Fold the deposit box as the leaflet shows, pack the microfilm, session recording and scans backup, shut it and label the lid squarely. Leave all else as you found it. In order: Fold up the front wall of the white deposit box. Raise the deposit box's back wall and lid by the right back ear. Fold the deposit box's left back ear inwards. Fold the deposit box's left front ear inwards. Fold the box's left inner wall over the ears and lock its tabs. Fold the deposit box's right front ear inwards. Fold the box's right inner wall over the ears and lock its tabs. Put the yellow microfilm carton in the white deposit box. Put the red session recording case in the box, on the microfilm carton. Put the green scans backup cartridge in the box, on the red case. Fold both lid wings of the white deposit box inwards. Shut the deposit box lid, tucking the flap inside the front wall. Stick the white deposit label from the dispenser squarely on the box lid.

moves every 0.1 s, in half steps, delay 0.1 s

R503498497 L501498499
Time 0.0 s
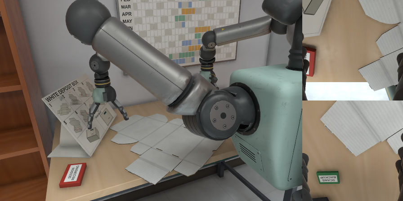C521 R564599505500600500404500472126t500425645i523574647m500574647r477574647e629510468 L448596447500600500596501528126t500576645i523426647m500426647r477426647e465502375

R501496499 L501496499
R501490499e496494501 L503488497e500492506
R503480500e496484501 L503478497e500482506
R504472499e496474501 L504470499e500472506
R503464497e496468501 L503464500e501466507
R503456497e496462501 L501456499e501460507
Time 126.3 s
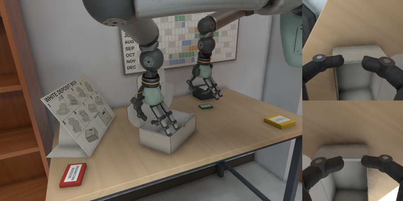C521 R552588497489599508579514441022t500479629i523602629m500519630r477603629e618491527 L491589422490599509423486563022t500521629i523398629m500481630r477398629e483492349

L501498499
hold
hold
R504498499
R507498499 L504498499
hold
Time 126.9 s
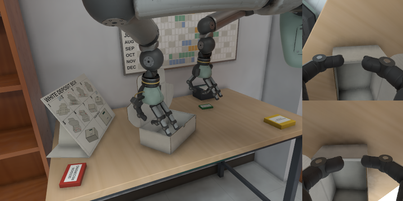C521 R552589496489599508579514441022t500479629i523602629m500519630r477603629e618491527 L491589422490599509423486563022t500521629i523398629m500481630r477398629e483492349

L503498500
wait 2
Rt500499501m500501501
Rt500491508i500495504m500507506r500495504
Rt500474517i500486511m500528517r500485511
Rt500458517i500477515m500542517r500477515
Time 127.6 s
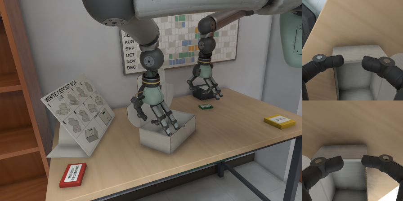C521 R553589497489599508579514441025t500478631i523601630m500520632r477602630e619491527 L492589422490599509423486563022t500521629i523398629m500481630r477398629e483492349

Rt500455508i500477513m500545508r500477513
Rt500470501r500484508
Rt500482497i500492503m500515497
Rt500491498m500506499
hold
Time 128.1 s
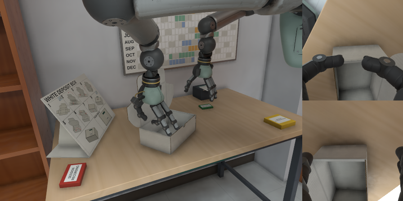C521 R553589497489599508579514441124t500429646i523575646m500571647r477575646e619491527 L492589422490599509423486563022t500521629i523398629m500481630r477398629e483492349

R511498503500496500500t500499499i500499500m500499500r500498500
R541496512500482497500m500499500
R567494523500470494500i500499500
R579492528500466494500
R579492528500466494500
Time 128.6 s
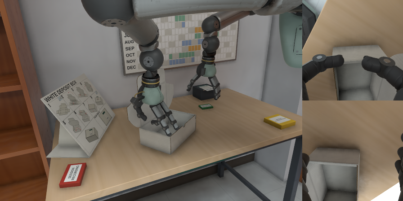C521 R560588499490599507586512451126t500426645i523573646m500573647r477572647e626490529 L491589422490599509423486563022t500521629i523398629m500481630r477398629e483492349

R579494528500464492500
R578494526500464492500
R577492525499466493500e575490499
R577492525500466494500e571490495
R578492526502464493500
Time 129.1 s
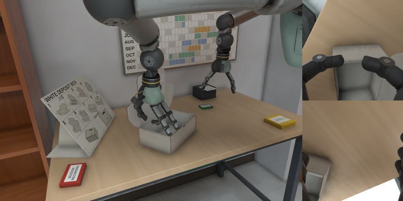C521 R581586507494600504598507481126t500426645i523573646m500573647r477572646e648488531 L492589423490599509423486563022t500521629i523398629m500481630r477398629e483492349

R575494526502464493500
R578494526500464492500
R577494525499466493500
R577492525499464493500
R578492526502464493500
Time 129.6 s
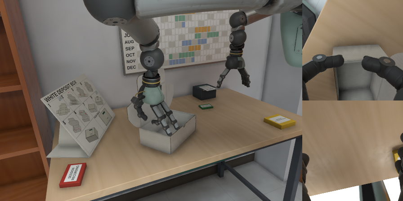C521 R602585514499600503599501515126t500426645i523573646m500573647r477572646e670488527 L492589423490599509423486563022t500521629i523398629m500481630r477398629e483492349

R578492526502464493500
R568494521500470494500
R538496512500484497500
R511498503500494497500
hold
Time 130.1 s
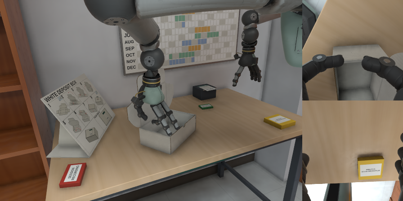C521 R620584520502600504591496541126t500426645i523573646m500573647r477572646e687491519 L492589423489599509423486563022t500521629i523398629m500481630r477398629e483492349

hold
hold
hold
hold
R502496496
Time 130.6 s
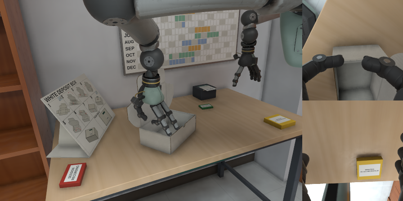C521 R619584521503600504591495542126t500426645i523573646m500573647r477572646e686490519 L492589423490599509423486563022t500521629i523398629m500481630r477398629e483492349

hold
hold
hold
L524482473
Re497500503 L548468448e501470466
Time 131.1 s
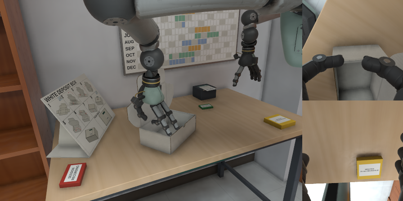C521 R619583520503600504591495541126t500426645i523573646m500573647r477572646e686490519 L492589422490599509423486563022t500521629i523398629m500481630r477398629e483492349

R502498496 L558462436e503460459
L554464440e504456466
L533478462e504468483
L510492488
hold
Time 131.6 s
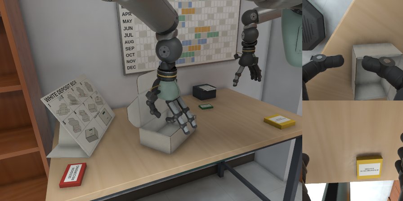C521 R620583520503600504591495541126t500426645i523573646m500573647r477572646e686490519 L504581409489599510423485563022t500521629i523398629m500481630r477398629e484483341

hold
hold
hold
L502500496
L500500494
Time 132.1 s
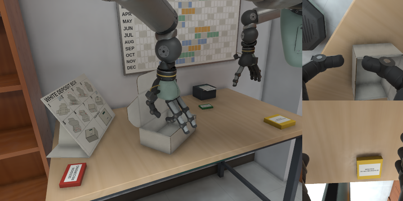C521 R619583520503600504591495542126t500426645i523573646m500573647r477572646e686490519 L504581410489599509423486563022t500521629i523398629m500481630r477398629e484483341

hold
hold
hold
B500501499
B503508490
B509520475
